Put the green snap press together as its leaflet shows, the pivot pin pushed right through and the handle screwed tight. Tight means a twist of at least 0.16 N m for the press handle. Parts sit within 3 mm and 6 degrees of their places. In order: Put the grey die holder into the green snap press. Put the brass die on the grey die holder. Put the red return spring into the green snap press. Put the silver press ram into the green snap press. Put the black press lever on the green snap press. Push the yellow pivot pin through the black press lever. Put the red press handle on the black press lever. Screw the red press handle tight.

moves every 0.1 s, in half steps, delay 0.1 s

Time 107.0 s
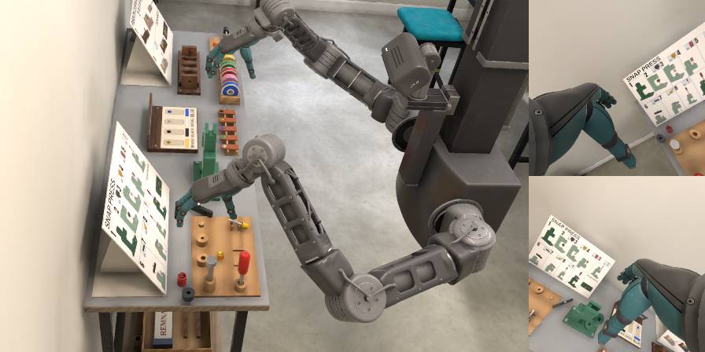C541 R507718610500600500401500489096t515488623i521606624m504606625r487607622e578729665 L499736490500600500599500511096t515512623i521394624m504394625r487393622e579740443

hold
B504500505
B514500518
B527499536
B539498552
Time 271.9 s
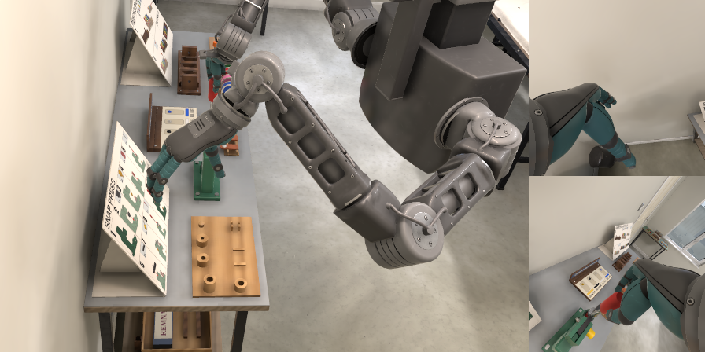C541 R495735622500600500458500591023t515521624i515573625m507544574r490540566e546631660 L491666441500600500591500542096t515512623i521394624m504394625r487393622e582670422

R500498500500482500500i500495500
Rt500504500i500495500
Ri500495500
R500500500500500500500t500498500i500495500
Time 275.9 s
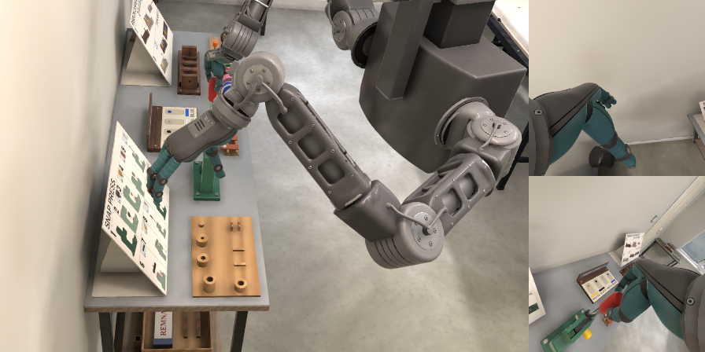C541 R495735622500600500448500585017t515525625i515570626m506544574r490540566e547628659 L491666441500600500591500542096t515512623i521394624m504394625r487393622e582670422

R500500500t500500499i500494500
hold
Rt501507498i501494498m500500499
R500500500500506500500t501516496i502489496m500500497r500500497
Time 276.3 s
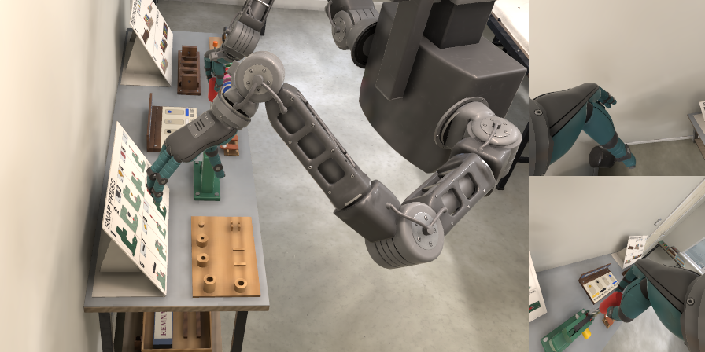C541 R495734622500600500447500585014t515525624i515566626m506544574r490540566e547628659 L491666441500600500591500542096t515512623i521394624m504394625r487393622e582670422

R499500498500528500500t502522495i503484495
R499500498500552500500t501520495m500500497r500500497e472548509
R500500500500572500500t502518495m500500497r500500497
R500500500500578500500t502511497i501489497m500500498r500500498
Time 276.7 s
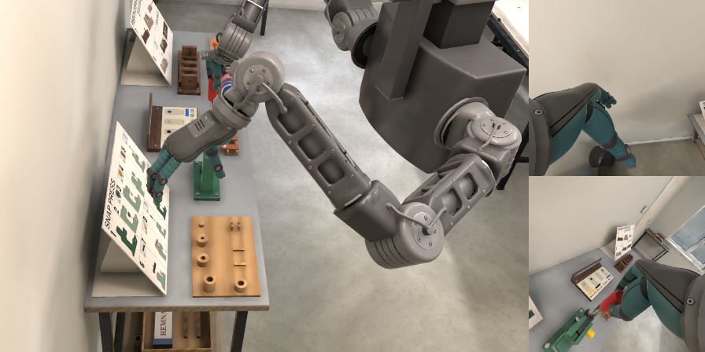C541 R495734622500600500478500598011t513529624i516566626m506544570r490540562e543637661 L491666441500600500591500542096t515512623i521394624m504394625r487393622e581670422

R500500500500572500500t502502499i500497499m500500501r500500501
R500500500500550500500t501498500i500501500
R500500500500504500500t501496500i500503500
R500500500500460500500t501493500i500506500m500500501r500500501
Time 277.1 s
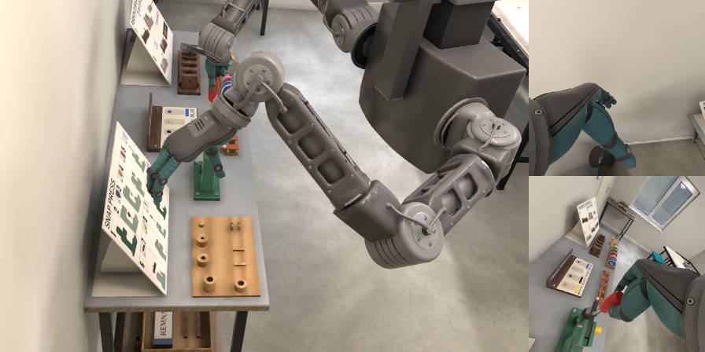C541 R495734622500600500511500599014t514527624i516568626m506544571r490540563e540649663 L491666441500600500591500542096t515512623i521394624m504394625r487393622e581670422

R500500500500434500500t501492500i499508500m500500502r500500502
R501500502500426500500t501496500i499504500r500500502e527418483
R501500502500432500500m500500502r500500502
R501498502500444500500t501506500i500494500m500500502r500500502
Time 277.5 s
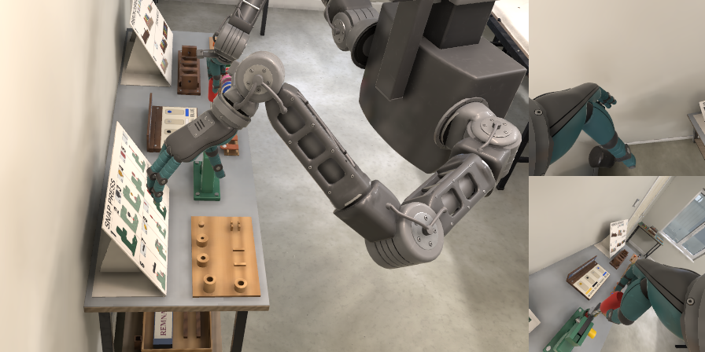C541 R495735622500600500463500593023t515520624i515574626m506544573r490540565e545633661 L491666441500600500591500542096t515512623i521394624m504394625r487393622e582670422

R502500499500464500500r500500501
R500500500500482500500t500505500i500494500
Rt500504500i500494500
Rt500503500i500494500
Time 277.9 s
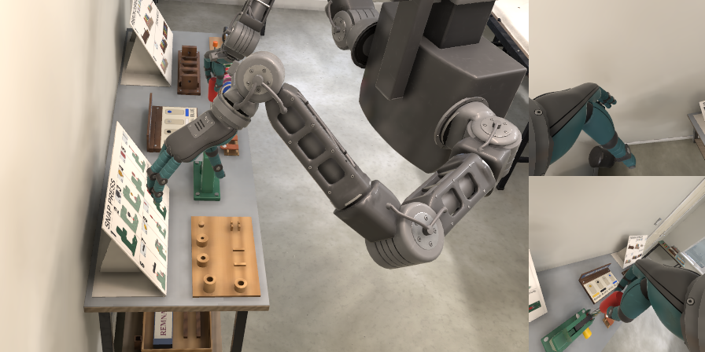C541 R495735622500600500447500585015t515526624i515567626m506544574r490540566e548629660 L491666441500600500591500542096t515512623i521394624m504394625r487393622e582670422

Rt500499500i500494500
Rt500504499i500495498m500500499
R500500500500508500500t501511497i502489496m500500497r500501498
R500500500500528500500t502518495i503484494r500500497
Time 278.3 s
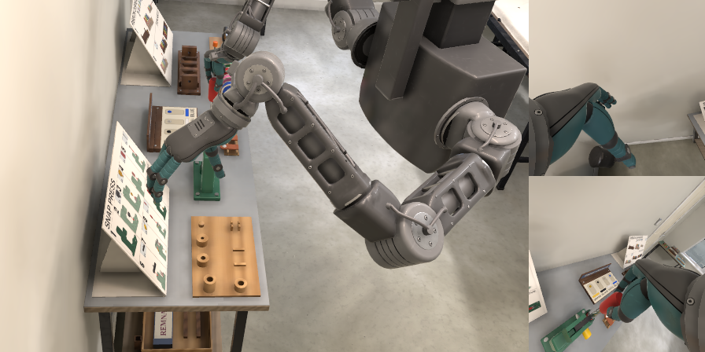C541 R495735622500600500449500586013t515526624i515564625m507544574r490540566e547629660 L491666441500600500591500542096t515512623i521394624m504394625r487393622e582670422

R499500498500552500500t502518495m500500497e472548509
R499500498500570500500m500500497r500500497
R500498500500578500500t502511497i501490497m500500498r500500499
R500498500500572500500t501502500i500497500m500500501r500500501
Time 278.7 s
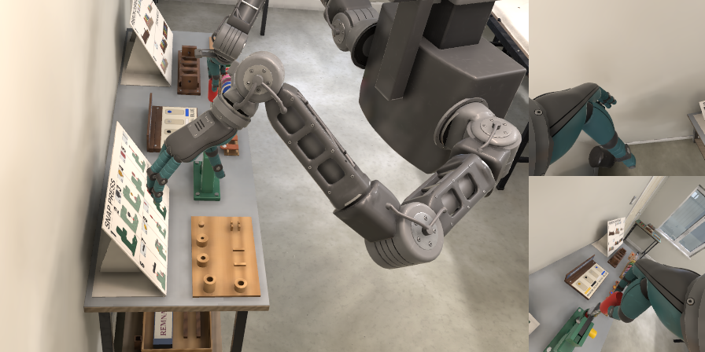C541 R495735622500600500492500600012t514527624i516564625m507544570r490540562e541643662 L491666441500600500591500542096t515512623i521394624m504394625r487393622e581670422

R500500500500550500500t500498500i500502500
R500500500500504500500t500496500i500503500
R500500500500462500500t500493500i500507500m500500501
R500500500500434500500t501494500i500508500m500500502r500500501
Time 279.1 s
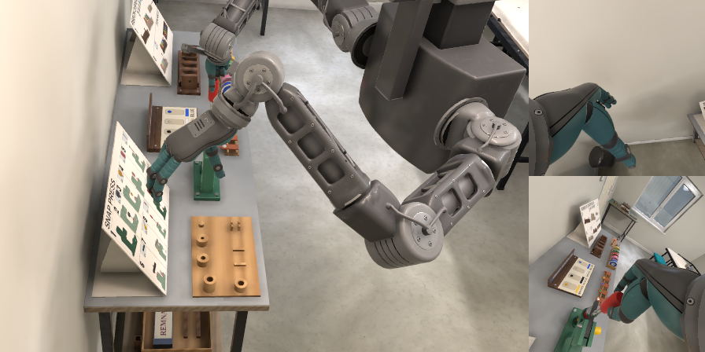C541 R495735622500600500501500600018t514523624i516568625m507544572r490540564e541646663 L491666441500600500591500542096t515512623i521394624m504394625r487393622e581670422

R500500500500426500500t501498500i500505500r500500502e527414483
R501498502502432499500i499501500
R501498502500446500500t500506500i499495500m500500501
R500500500500464500500
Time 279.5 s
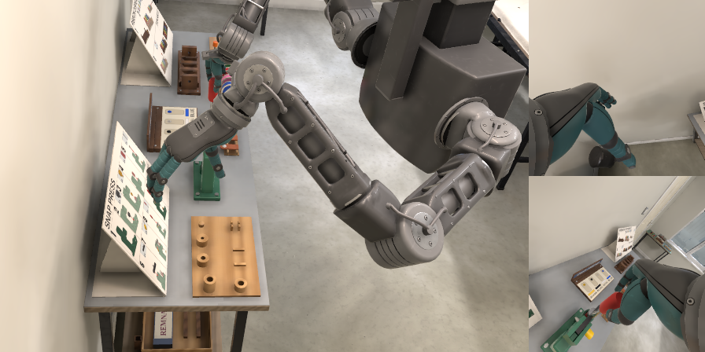C541 R495734622500600500454500589021t515521624i515572626m507544573r490540566e546631660 L491666441500600500591500542096t515512623i521394624m504394625r487393622e582670422

R500500500500482500500i500494500
Rt500503500i500494500
R500500500500498500500t500503500i500494500
Rt500500501i500494500
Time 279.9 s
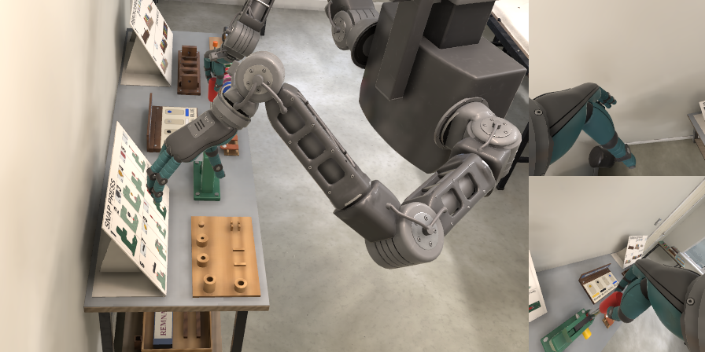C541 R495734622500600500447500585014t515526624i515566626m507544574r490540566e548629660 L491666441500600500591500542096t515512623i521394624m504394625r487393622e582670422

Rt500503499i500495498
R500500500500508500500t501510497i502489496m500500498r500500498
R500500500498530501500t502518495i503485494m500500497r500500497
R500500500498552501500i503485495e474546508
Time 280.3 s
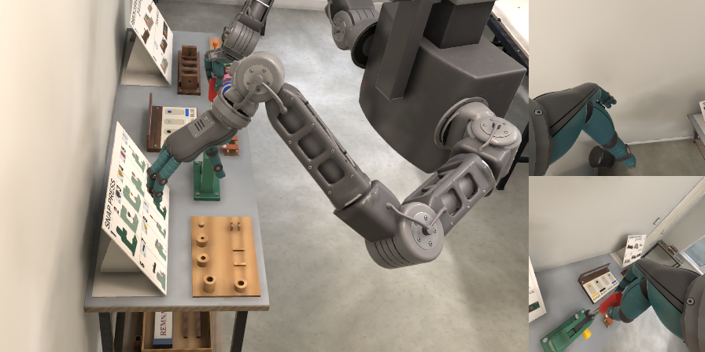C541 R495735622500600500455500589013t515526624i516563625m507544572r490540564e546631660 L491666441500600500591500542096t515512623i521394624m504394625r487393622e581670422

R499500498500570500500m500500497r500500497
R499500498500578500500t502511497i501490497r500500499
R500500500500574500500t501502499i500498499m500500501r500500501
R500500500500550500500t501498500i500501500
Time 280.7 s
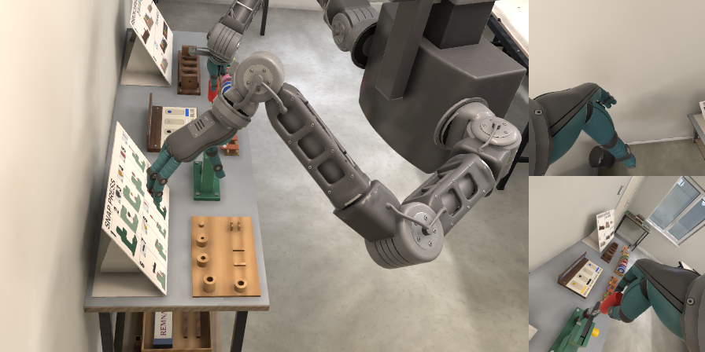C541 R495735622500600500499500600012t514526624i516564625m507544570r490540562e541643662 L491666441500600500591500542096t515512623i521394624m504394625r487393622e581670422

R500500500500504500500t501496500i500503500
R500500500500462500500t501493500i500507500m500500501r500500501
R500500500500434500500i499509500m500500502r500500502
R500500500500426500500t500498500i499505500e527412483
